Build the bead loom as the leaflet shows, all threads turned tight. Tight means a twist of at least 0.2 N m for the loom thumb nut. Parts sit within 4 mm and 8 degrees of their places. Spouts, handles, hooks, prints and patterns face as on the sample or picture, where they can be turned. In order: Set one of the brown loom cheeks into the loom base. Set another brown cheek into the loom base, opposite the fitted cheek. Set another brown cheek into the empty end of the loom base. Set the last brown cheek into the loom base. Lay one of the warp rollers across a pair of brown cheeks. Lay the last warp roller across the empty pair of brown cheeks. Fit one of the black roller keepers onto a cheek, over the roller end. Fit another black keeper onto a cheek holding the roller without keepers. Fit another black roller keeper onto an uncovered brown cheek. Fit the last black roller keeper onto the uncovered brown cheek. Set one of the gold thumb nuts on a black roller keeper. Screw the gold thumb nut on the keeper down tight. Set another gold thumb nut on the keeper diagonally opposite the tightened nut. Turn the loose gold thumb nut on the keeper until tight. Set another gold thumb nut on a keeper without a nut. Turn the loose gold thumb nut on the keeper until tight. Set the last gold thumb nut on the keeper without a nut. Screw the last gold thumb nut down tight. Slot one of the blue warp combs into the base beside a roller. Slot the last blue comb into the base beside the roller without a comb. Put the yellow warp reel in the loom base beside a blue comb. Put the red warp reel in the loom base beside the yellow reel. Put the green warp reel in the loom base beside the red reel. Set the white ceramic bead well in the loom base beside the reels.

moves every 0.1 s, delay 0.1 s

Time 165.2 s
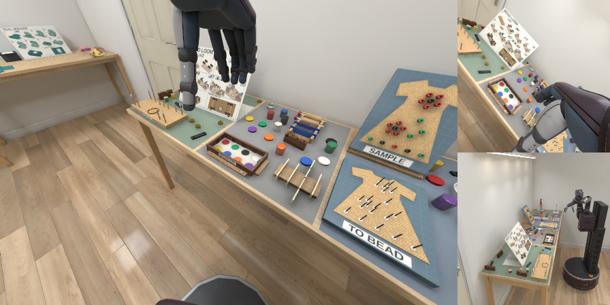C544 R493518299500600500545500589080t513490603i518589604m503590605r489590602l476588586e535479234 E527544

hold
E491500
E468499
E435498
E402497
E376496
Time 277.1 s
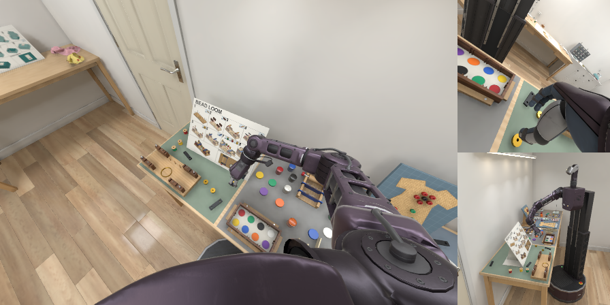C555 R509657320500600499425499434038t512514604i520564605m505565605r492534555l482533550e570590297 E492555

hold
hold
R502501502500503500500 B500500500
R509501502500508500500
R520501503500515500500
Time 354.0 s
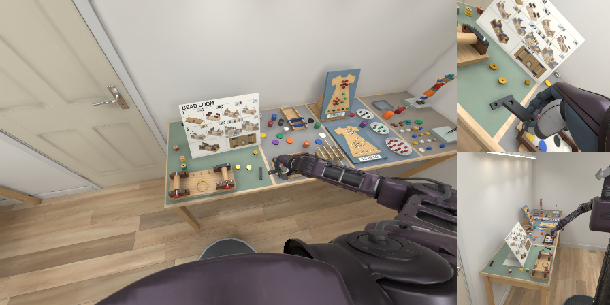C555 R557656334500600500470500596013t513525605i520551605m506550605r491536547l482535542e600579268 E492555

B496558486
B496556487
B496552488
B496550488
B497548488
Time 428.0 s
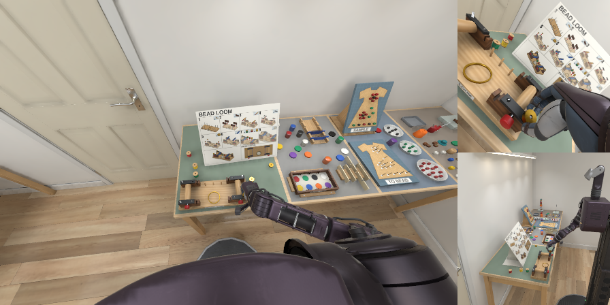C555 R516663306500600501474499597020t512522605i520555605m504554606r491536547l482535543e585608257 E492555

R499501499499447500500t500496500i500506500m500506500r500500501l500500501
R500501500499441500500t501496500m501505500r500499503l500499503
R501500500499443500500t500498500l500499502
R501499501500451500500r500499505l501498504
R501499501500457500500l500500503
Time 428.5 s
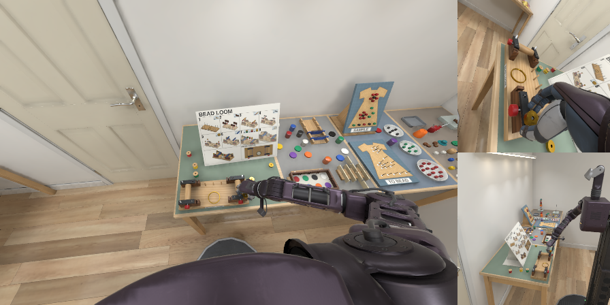C555 R516664305500600500408500540031t512517605i520561605m505561606r491535550l482534545e592588277 E492555

R501500501500460500500t500501500r500500503
R501500502500460499500r500500502l500500501
R499499501500460499500r500500502l500500501
R498499500499456500500
R498499499499448500500l501500501e472504522
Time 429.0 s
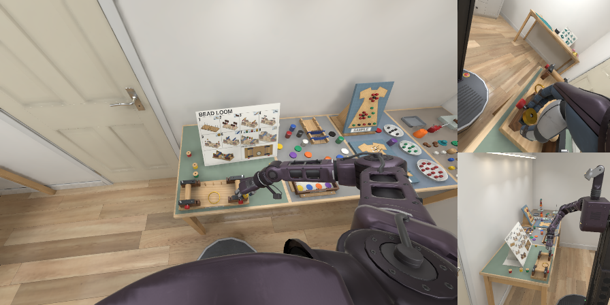C555 R517664306501600501404501471030t512518605i520561605m505561606r491534554l481534549e585582291 E492555

R498499499499442500500r500499501
R498499500500440500500
R499499500500450500500l500499501e465501521
R500500499500471500500
R500500499
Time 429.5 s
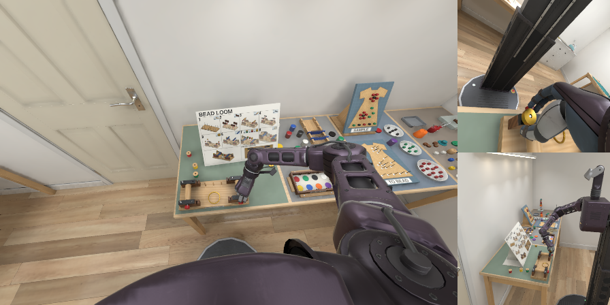C555 R517663306499600500462500407030t512518605i520561605m505561606r491533555l482533550e570583301 E492555

R500500499500499499500
hold
Rt500506500i500495500m500494500
R499500499500501500500i500494500
R499500499500503500500t500506500i500494500m500494500
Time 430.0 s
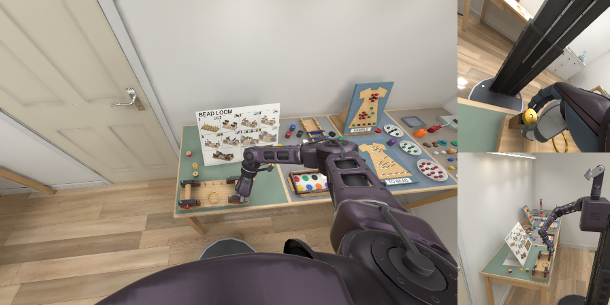C555 R517664306500600500466500406025t512521605i520559606m505558606r491533556l482533550e569583302 E492555

R499500499500507500500t500503499i499498499m500498499
R499500499500511500500t501514496i499494498m500494497r500501498l501500499
R499500499500520500500t503523491i498489496m499490495r500500497l501500498
R499499499500530500500t504527489i498487496m499488495
R499499499500541500500t504527489i498487496r500500498l501500498e528496484
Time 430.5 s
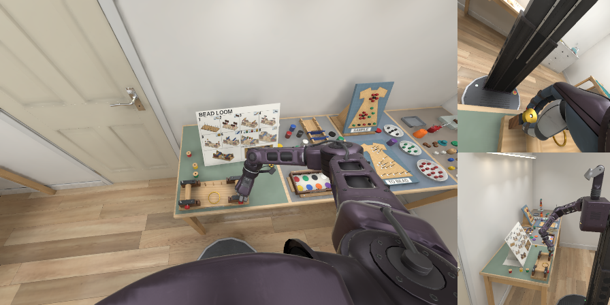C555 R517664306500600500446500416018t512524604i520556605m505555604r491534554l482533549e575583298 E492555

R499499498501548500500i498486495m500488495r500500498l501500498
R499499498501550500500r500500498
R499499499500550500500t503523491i498488496m500490496r500500498l500500498
R499499499500548500500t503522492i498490497m500491497r500500498l500500498
R498499498500544501500t503520493m500492497r500500498e520509472
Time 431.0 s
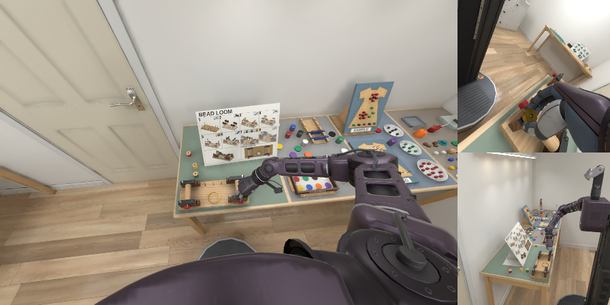C555 R517664306501600500402501482017t512525604i520555605m505554605r492533551l483533546e588580289 E492555

R497499498500542501500t503519493r500501498l500501498
R497499498499545500500t503519494i499492498m500493497
R497499499500549500500t504518494
R498499500501552500500t505518494i499493498r500501499l500501499
R499499501501554500500t505517495m500494498
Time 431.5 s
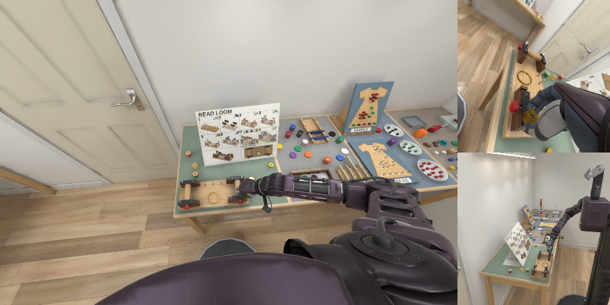C555 R516664305500600499417501556018t510523604i520554605m505554605r492534548l482534544e592595268 E492555

R499499501501555500500i498494498
R499499501501554499500r500501499l500501500
R499499501500537499500
R499499501500517499500
Rt505518494i499492498m500493497
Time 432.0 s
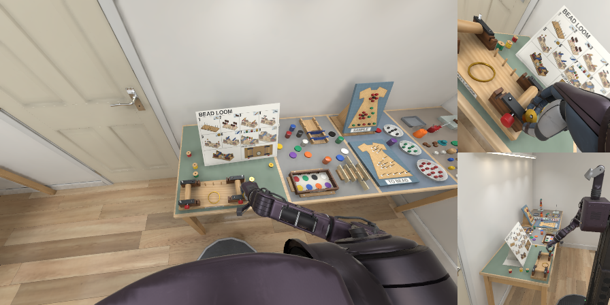C555 R517664306500600500480500598018t511523604i519555605m505555605r492536547l482535543e583610255 E492555

hold
Rt504519494
R498499500500497500500t502510498i499495499m500496499
R498499500500492500500t500501500i500499500m500499500
R498500500500479500500t500498500i500502500m500502500
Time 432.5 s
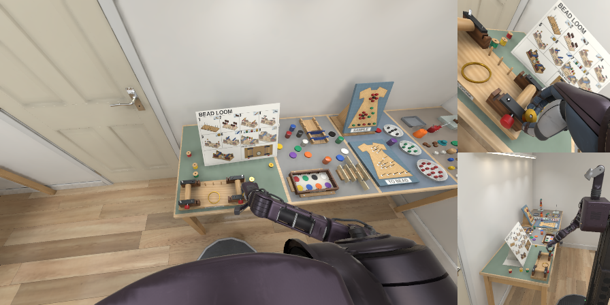C555 R517664306500600500479500598019t512523605i520555605m505555605r492536547l482535543e583609255 E492555

R498500500499461500500t500497500i500504500m500504500
R499501499499447500500t500496500i500506500m500505500
R500501499499441500500i500503500
R501500500499443500500
R501499501500450500500m500501500r500500503l501498502
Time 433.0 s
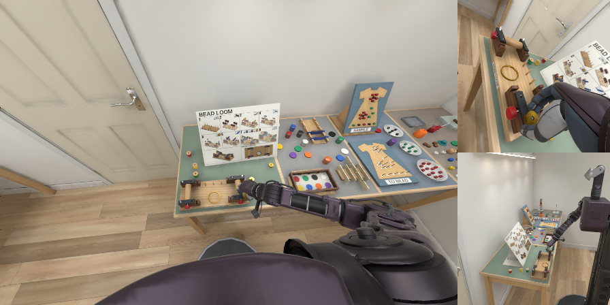C555 R516664305500600500417501556029t512518605i520560605m505560605r492536547l482535543e592592273 E492555

R501499501500456500500r500499503l500499502
R501500501499458500500i500501500r500500504l500499504
R501500501499459500500r500500503
R500500500500458500500r500500503
R499499499500453500500l500500501
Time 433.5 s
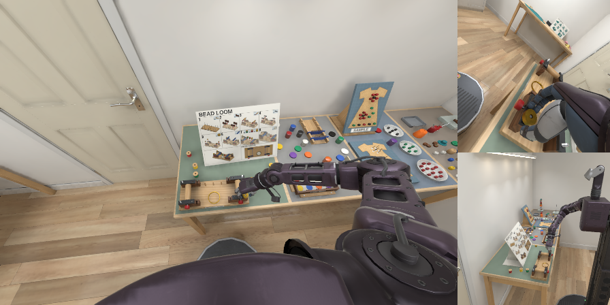C555 R517664306501600500401501484030t512517605i520561605m505560605r492535552l482534547e587582290 E492555

R498499499500446500500r500500502l500500501e470504524
R498499499499441500500r500499503l501499503
R499499500499440500500
R499499500500454500500r500499501l500500501
R500500499500476499500
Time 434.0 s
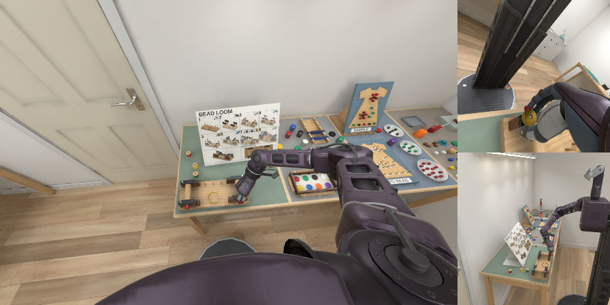C555 R516663306499600500454500411031t512517605i520561605m505561605r492534556l482533550e571584300 E492555

hold
hold
hold
R498500500500502500500t500506500i500495500m501495500
R498500500500504500500
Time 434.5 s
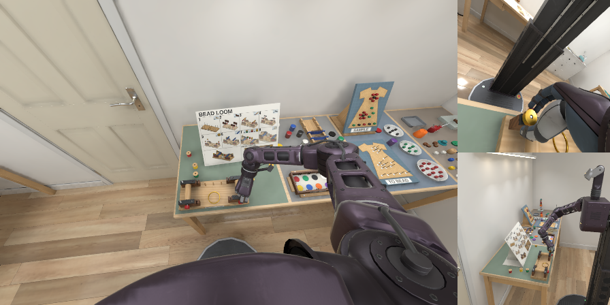C555 R517663306500600500466500406030t512517605i520561605m505560605r492534555l482533550e569584301 E492555

R499500499500507500500t500506500i500495500m500495500
R500499499500511500500t501502500i500499500m500499500e509496497
R500499499500521500500t502513496i499494498m499494497r500500499
R499500499500531500500t503525490i499489496m499489495r500500497l501500498
R499500499500541500500t504527489i498487496m499488495
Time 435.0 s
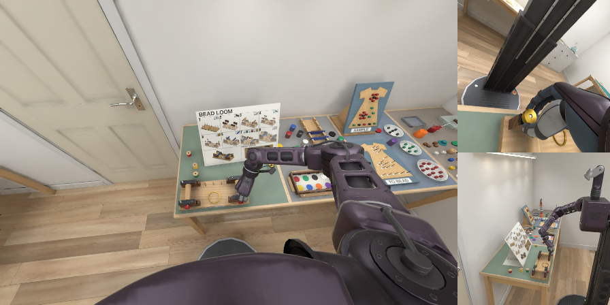C555 R517663306500600500445500417019t512523605i520556605m505555605r492534555l482533549e575583298 E492555

R499499498501548500500m500488495
R499499498501552500500t505526490i498487496r500500498l500500498e531492479
R500499498500553500500t505524490m500490496r500500498
R499499497500549500500t505523491i498488496r500500498l500500498e522498479
R498499497500546501500t505521493i498489497m500491497r500500498l500500498e520514467
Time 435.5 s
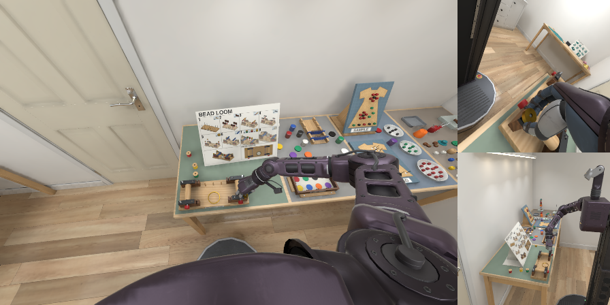C555 R517664306501600500401501485017t511525604i520556605m505554604r492534551l482533546e588581288 E492555

R497499497500544501500t505519493i498490497m500492497r500500498
R498499497500546500500t505519494i499491498m500493498r500500498l500501498
R497499498501549500500t505517495i499493498m500494498r499501498
R498499499501553500500t505516495
R498499500501555500500t506515496m501495498l500501499
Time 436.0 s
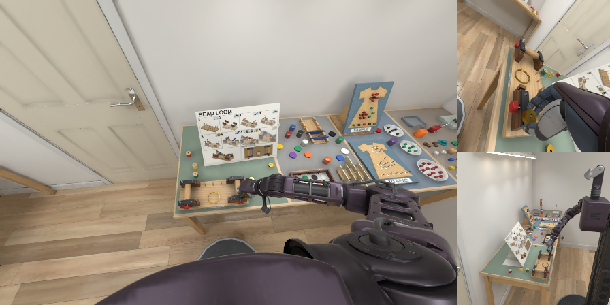C555 R516664305500600499420501560018t510524604i520555605m504554605r492534548l482534544e592597266 E492555

R498499501501555500500i499494498r500501499
R498499500501549500500
R498499500501531500500t505516495r500501499
Rt505517495r500501500
Ri499493498m500494498
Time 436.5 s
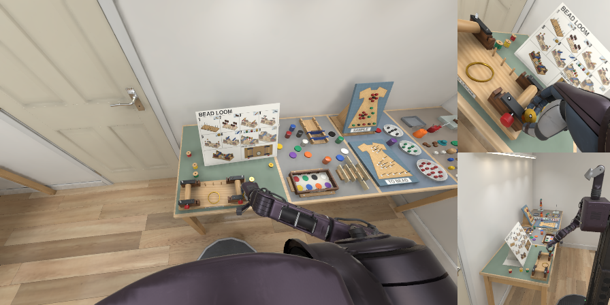C555 R517664306499600499481501598018t511523604i520555605m505554605r492535547l482535543e582610254 E492555

Rt505518494i499492498r500501500
Rt505517495i499493498
R497499501500496499500t502508498i499497499m500498499
R497499501500490499500t500499500i500501500m500501500r500499500
R497500501500473500500t500497500i500503500m500503500
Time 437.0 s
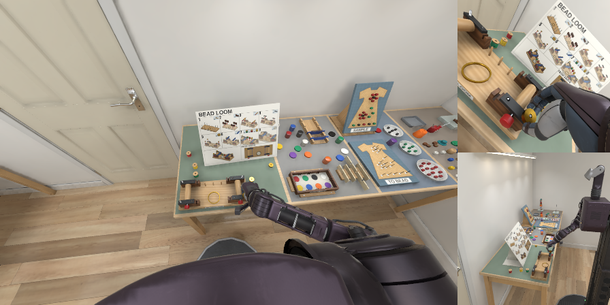C555 R517664306500600499478501598019t511523605i520555605m505554605r492536547l482535543e583610254 E492555

R498500500500455500500t500496500i500505500m500504500
R499500500500444500500t501496500m500505500r500500501l500500501
R500500500500440500500t501497500r500499505l500500503
R500500501500445500500t501499500l500499503
R501499501500452500500t501500500r500499503l501498505
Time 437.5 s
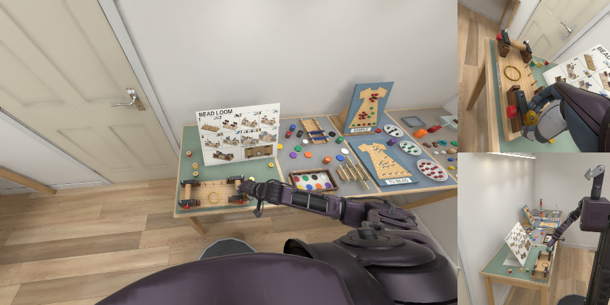C555 R516664305501600500414501551030t512517605i520560605m505560605r492535550l482535545e592592273 E492555

R501499501500456500500r500500502l500499503
R501499501500457500500r500500502
R500500502500458500500l500500501
R499499501499456500500r500500502
R498499499499450500500
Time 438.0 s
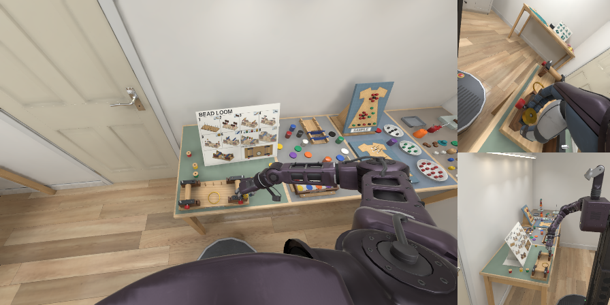C555 R517664306501600500402501479030t512517605i520561605m505561605r492534554l482534549e586583290 E492555

R498499499500443500500r500500502l500500501e467504525
R498499499500439500500
R498499500500443500500
R499500499499463500500l501499501
R500500499500484499500
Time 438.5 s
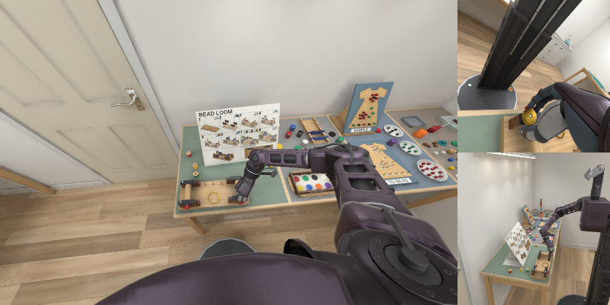C555 R516664306499600500459500409030t512518605i520561605m505561605r492534556l482533550e570585300 E492555

hold
hold
hold
R498500500500502500500t500506500i500496500m500495500
R499500500500504500500
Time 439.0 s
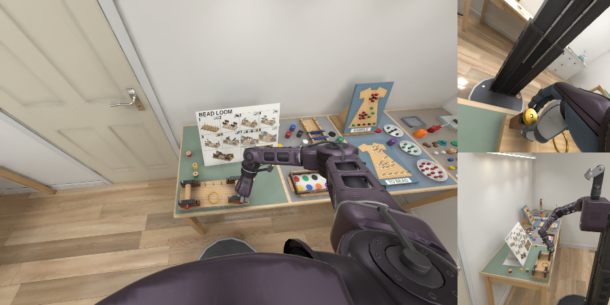C555 R517664306500600500465500406030t512518605i520560605m505560605r492534556l482533550e569585301 E492555

R500500499500507500500t500506500i500496500m500495500
R500499499500511500500t500501500i500501500m500499500
R500499499500521500500t501511497i499495499m500495498r500500499l500500499e515498493
R499500499500531500500t503523491i498489497m499489495r500500497l500500498
R499500499500541500500t504530486i498485495m499485493
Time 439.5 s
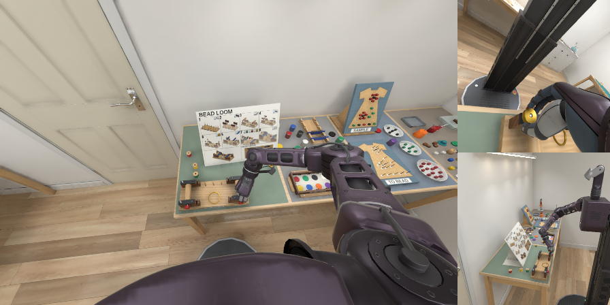C555 R517664306500600500445500417019t512524604i520557605m505556605r492534555l482533550e575584297 E492555

R499499499500548500500t503521492i499490497m500490496l501500498e531495479
R499499498501552500500t503519493m500491497r500500498l501500498
R499500499501552500500m500492497r500500498
R498500499500549500500t503521492m500491496r500500498l500500498e522499479
R497499498499545501500t503522491i498489497m500490496r500500498l500500498e520513468
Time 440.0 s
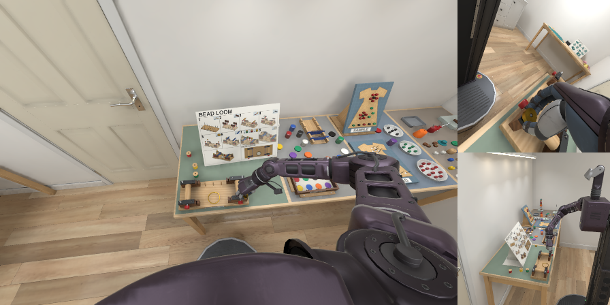C555 R517664306501600500401501485018t512525604i521556605m505555605r492534552l483533547e588582288 E492555

R497499498499545501500t503519493i498491498m500492497r500500498
R498499499500547500500t504522492m500492497r500500498l500500498
R497499500501549500500t505523491i498491497m500491496r500500498l500501498
R498500500501552500500
R498499501501555500500t506522492i499492497r499501499
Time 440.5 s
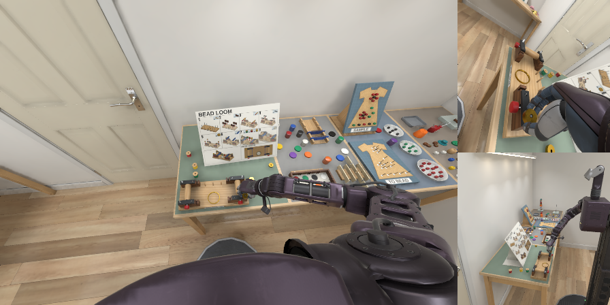C555 R516664305500600499420501560018t510524604i520555605m505555604r492534549l482533544e592597266 E492555

R498499501501556499500
R499499501500550499500
R499499501500531500500
Rm499492497r500501499l500501499
hold
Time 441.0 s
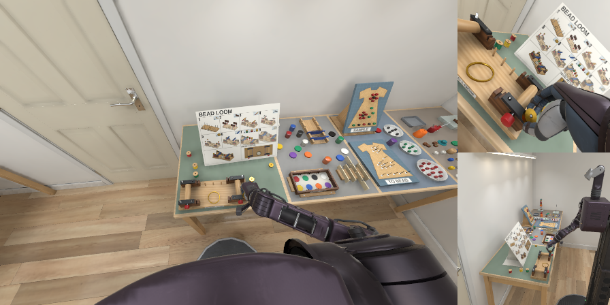C555 R517664306499600500481500598018t512524604i520555605m505555604r491535548l482534543e582611253 E492555

hold
R498500500500494499500t504519493i498492498m500493497
R498500500500486499500t502508498i499497499m500497499
R498500500500468499500t500499500i500501500m500501500
R497500500500451500500t499497500i501502500m500503500
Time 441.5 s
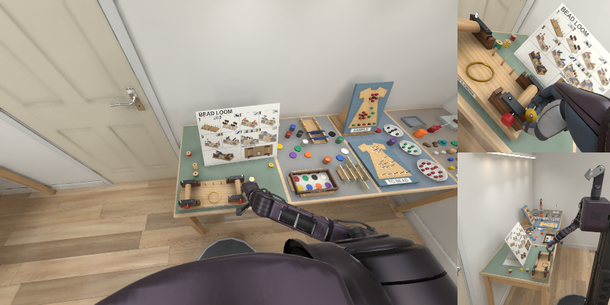C555 R517664306500600500469500595019t512524604i520556605m504555605r491535547l482535543e586607256 E492555

R498500499499441500500t499496500i501504500m500505500
R500500499499441500500t500497500
R501500501499447500500i500501500m500501500
R501500501500453500500t500498500m501500500r500499502l500500502
R501500501500457500500i499500500m501500500r500499505l500499503
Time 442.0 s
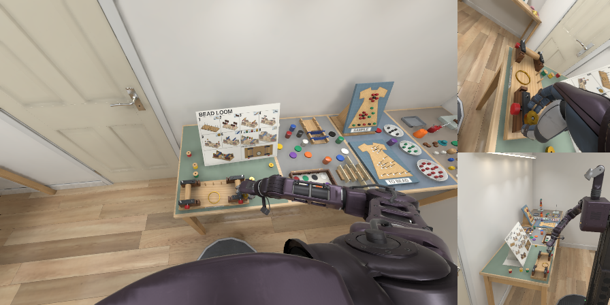C555 R516664305501600500405501530028t512519604i521560605m504560605r491535547l482535543e592588279 E492555

R501500501499458500500t501499500
R500499501499457500500m500501500l501499504
R498499499499453500500r500500502
R498499498500447500500i500501500l500499503
R498499499500442500500r500500502e465503527
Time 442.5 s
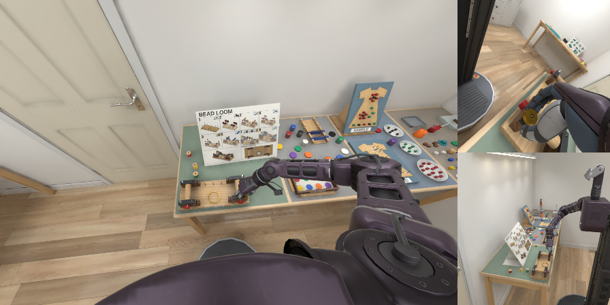C555 R517664306501600500410501456029t513518604i520560605m505561605r492534553l482533548e582584292 E492555

R498499500499440500500
R499499500499450499500r500500502l500500501
R499499500500472499500
R500500499
hold
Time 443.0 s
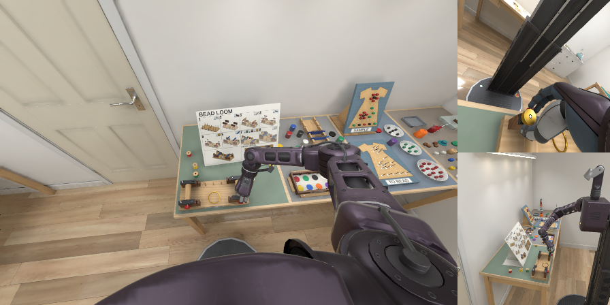C555 R517663306500600500465500406030t513518604i520561605m505561605r492534555l482533550e570585300 E492555

R500500498500500500500
R499500499
hold
Rt500504500i500497500m500496500
R500500499500501500500
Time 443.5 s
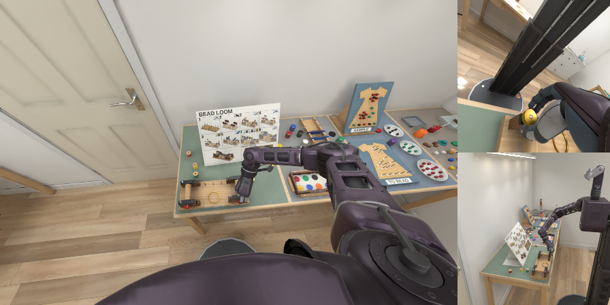C555 R517664306500600500465500406028t513519604i520560605m505560605r492534555l482533550e569585301 E492555

R500500499500503500500t500504500i500497500
R499500500500507500500t500499500i500497500m500496500
R499499499500511500500
R499499499500520500500i500497500m500497500
R499499500500529500500i500497500m500501500e520497489
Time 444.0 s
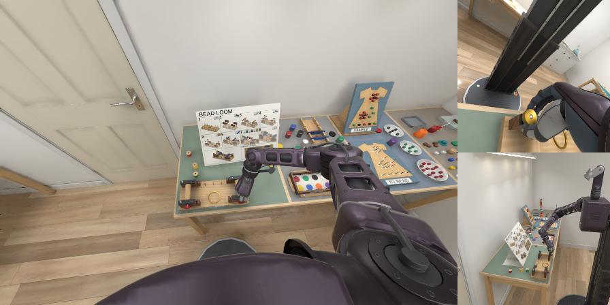C555 R517664306500600500451500413023t512520604i520556605m505555605r492534555l482533550e573585298 E492555

R500500500500540500500t500505499i499500500m500498499
R500500500500548499500t501514497i499496499m500494498r500500498l501501499
R500500500501552500500t502523493i499491497m500489496l501500498
R500500500501552500500t504529488i498485495m500485493r500500498l501500498e527491481
R499500499500550500500r500500498l501500498e523496479
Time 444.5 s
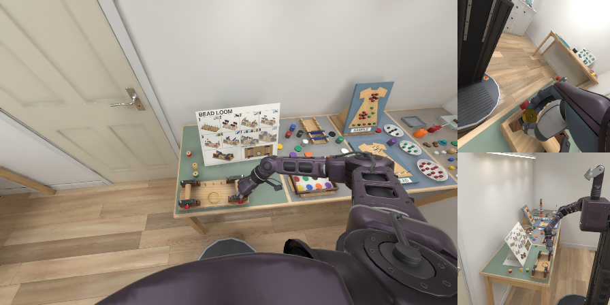C555 R517664306501600500403501475018t512524604i520555605m505555605r492534553l482533548e586583289 E492555

R498499498500547501500t504528488i498484495m499483493r500500498l501500498e520512468
R498499498500546501500m498484493r500500498l500500498
R498499498500547500500t504527489i498487496m498485494r500500498l500500498
R498500499500549499500t504523491i498490496m500488495r500500498l500500498
R498500500501552499500t503519493i498492497m501490496r500500498
